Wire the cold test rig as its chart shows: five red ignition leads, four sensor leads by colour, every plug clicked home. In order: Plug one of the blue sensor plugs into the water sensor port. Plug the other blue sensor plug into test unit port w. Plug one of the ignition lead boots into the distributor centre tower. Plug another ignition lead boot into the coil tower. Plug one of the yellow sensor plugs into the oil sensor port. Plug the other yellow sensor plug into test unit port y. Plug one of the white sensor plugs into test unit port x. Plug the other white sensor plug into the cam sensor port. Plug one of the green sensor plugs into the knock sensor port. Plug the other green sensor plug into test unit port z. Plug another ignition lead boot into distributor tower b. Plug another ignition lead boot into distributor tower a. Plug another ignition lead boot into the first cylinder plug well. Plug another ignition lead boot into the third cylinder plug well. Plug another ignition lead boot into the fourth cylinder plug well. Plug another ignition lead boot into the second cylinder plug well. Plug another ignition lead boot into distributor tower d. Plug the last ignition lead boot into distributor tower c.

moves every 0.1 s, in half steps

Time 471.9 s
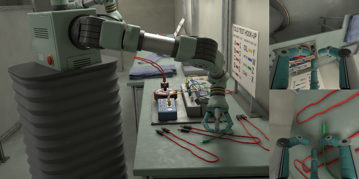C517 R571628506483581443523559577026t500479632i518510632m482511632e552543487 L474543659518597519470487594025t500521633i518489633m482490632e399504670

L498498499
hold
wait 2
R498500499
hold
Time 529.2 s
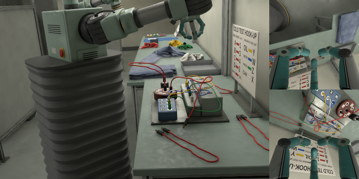C517 R565543577523597511507487599022t500481633i516509632m484509633e550500501 L480544695518597519472487595025t500521633i518489633m482490632e405504707

hold
hold
R497498500
hold
hold
R496498499
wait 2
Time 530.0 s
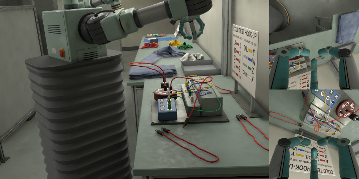C517 R564544577523597511507487599022t500481633i516509632m484509633e550500502 L480544695518597519472487595025t500521633i518489633m482490632e405504707

hold
B500501498
B501505492
B502511483
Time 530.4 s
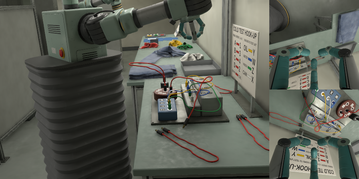C517 R564544576523597511508487599022t500481633i516509632m484509633e549500501 L482543695518597519474487596025t500521633i518489633m482490632e406504708

B503518473
B504524464
B505530455
B507535447
